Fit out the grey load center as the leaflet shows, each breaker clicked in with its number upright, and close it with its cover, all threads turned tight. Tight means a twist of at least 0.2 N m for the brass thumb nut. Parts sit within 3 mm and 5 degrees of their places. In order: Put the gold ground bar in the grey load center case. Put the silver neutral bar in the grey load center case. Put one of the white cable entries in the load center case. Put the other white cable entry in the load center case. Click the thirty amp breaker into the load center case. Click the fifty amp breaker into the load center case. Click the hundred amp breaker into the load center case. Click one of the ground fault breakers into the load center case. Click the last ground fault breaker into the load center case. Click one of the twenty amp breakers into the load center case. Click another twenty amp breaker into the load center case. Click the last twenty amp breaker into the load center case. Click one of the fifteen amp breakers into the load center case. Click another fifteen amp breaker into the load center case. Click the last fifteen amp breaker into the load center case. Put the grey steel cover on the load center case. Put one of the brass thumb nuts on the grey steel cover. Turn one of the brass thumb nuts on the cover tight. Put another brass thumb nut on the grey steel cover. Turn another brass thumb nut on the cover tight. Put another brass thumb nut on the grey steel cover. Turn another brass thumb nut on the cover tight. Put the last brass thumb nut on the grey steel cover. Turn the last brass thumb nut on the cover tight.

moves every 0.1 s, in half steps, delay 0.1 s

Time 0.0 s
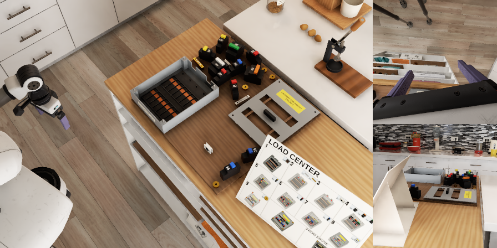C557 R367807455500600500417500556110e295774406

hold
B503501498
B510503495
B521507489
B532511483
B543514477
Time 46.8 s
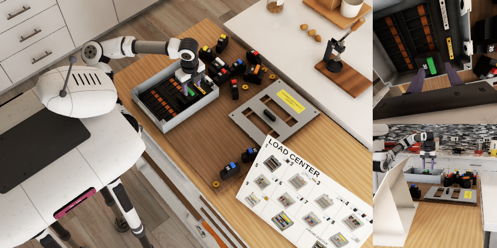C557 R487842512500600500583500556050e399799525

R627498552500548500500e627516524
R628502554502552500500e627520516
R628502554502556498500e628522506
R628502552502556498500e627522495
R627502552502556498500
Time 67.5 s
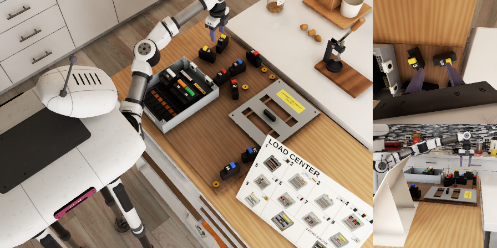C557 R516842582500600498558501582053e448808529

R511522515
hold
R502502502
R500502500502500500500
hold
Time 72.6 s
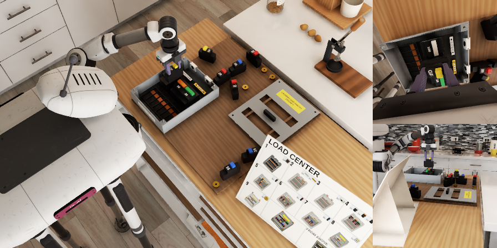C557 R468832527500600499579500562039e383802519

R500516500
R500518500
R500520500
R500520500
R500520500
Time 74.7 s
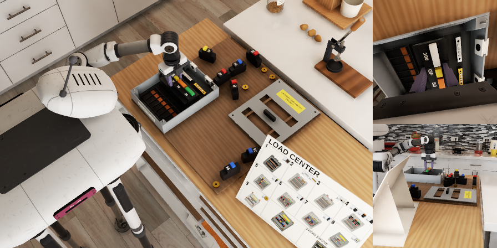C557 R468851527500600499579500562039e380811521

R500526500
R500528500
R500526500
R500518500
R500508500
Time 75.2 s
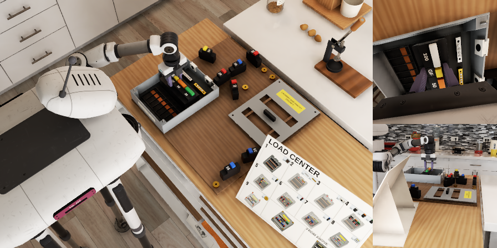C557 R468851527501600500579499562039e379812521

R500504500
R500500500
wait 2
R500490500
R500480500
hold
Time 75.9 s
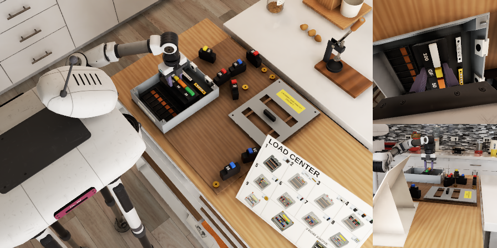C557 R468851527501600500579500562039e379812521

R500480500
hold
hold
R500502498502502500500
hold
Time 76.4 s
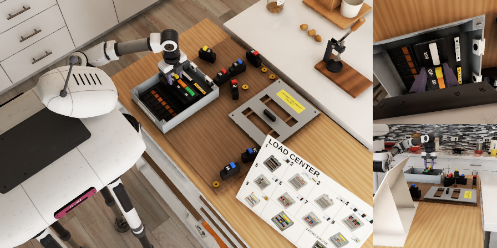C557 R468848528500600499579500562039e380810521

R500506500502502500500
R500510500
R500514500
R500514500
R500514500
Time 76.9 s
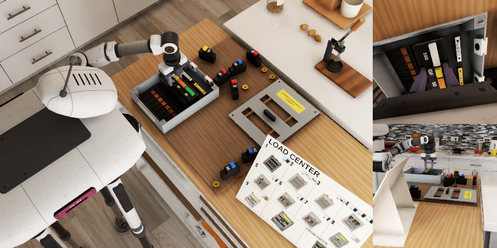C557 R468851527500600500579500561039e380811521

R500518500
R500522500
R500526500
R500526500
hold
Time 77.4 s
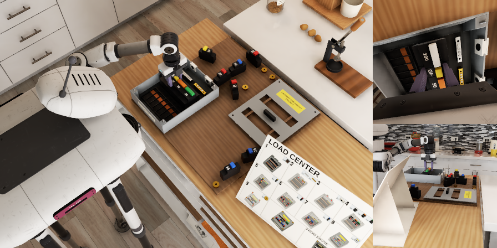C557 R468851527501600501579499561039e380811521

R500516500
R500504500
R500500500
R500496500
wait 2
R500500500
R500504500500500502511
R500506500
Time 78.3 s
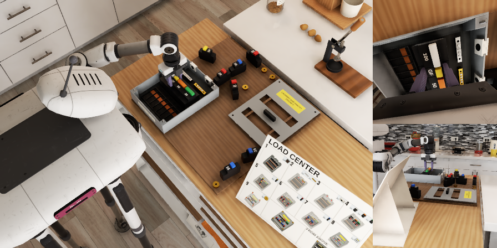C557 R468851527501600501579499561039e379811521

hold
hold
R500500500500500500500
hold
hold
R500482500
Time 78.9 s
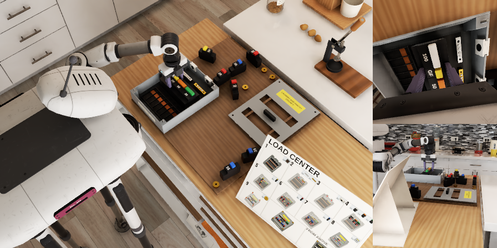C557 R468852527500600501579500561050e379811521

R502462502500502500500
R517450519500512500500
R533452541500526500503
R555466568500542500500
R570484585500554500500e580490532
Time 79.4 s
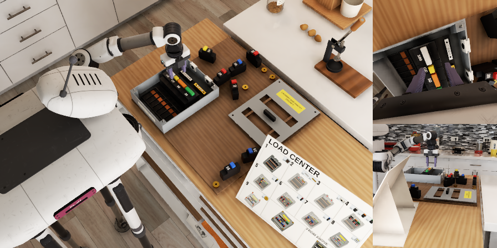C557 R471843531500600500584499554050e384808522

R579496596500566500500e590496533
R581500598500574500500
R581502598500578500500
R579506594502576500500
R568512583502572500500
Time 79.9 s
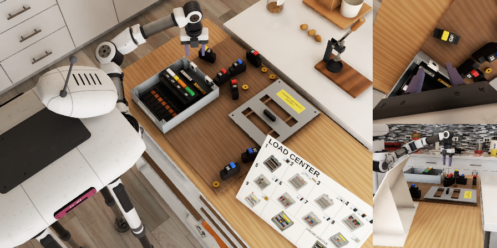C557 R492841557500600499600500492053e407809531

R555520566502564498500e570498505
R537526545502550498500e540496501
R520526528502536498500
R507518513502520500500
R502510504
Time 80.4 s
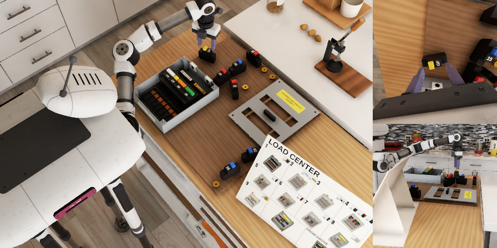C557 R502846570500600499586499449053e423810533

hold
hold
R500514502500500498500
R500528502
R500536502
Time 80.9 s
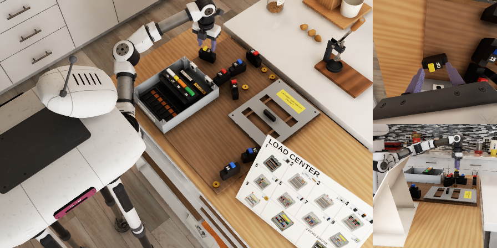C557 R502848570501600500586499448053e423811533

R502532500
R500524500
R500516500
R500510500
hold
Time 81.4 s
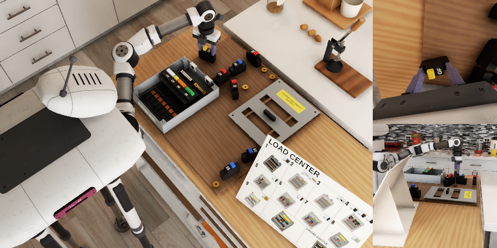C557 R502854570501600500586499448053e421815534

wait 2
R500498500500500500460
R500498500500500500460
R500500500500500500460
hold
R500500500500500500460
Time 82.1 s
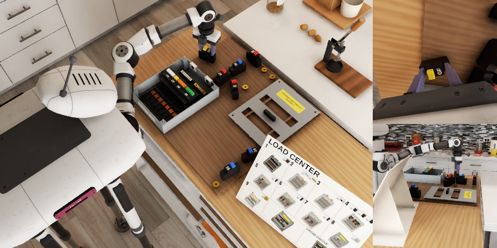C557 R502855570501600500586499448040e421815534

hold
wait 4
R498480500500510500500
R496456496500522500500
R491428487502536500500
R482412477502548500500
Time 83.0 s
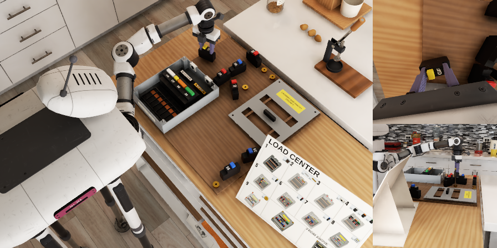C557 R502851570501600500582499442039e422813534

R463408455500556500500
R447418434498562500500
R432438417500564500500
R425460408500566502500e410472473
R419480402498566502500e406484473
